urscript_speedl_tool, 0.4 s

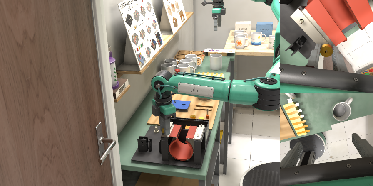R 452 542 2246, 0 100 0, 39 0 92, 110. L 51 704 1258, 1 100 1, 41 0 -91, 26. Base. Camera 849, -3 39 92, 100 7 0

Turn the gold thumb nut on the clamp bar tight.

speedl(in_tool([0.000, 0.000, 0.000, 0.00, 0.00, 0.00]), a=5) # right
rq_move(0) # right
speedl(in_tool([0.001, 0.001, 0.000, -0.01, 0.00, 1.32]), a=5) # left
rq_move(160) # left
set_base([0.000, 0.000, 0.000])
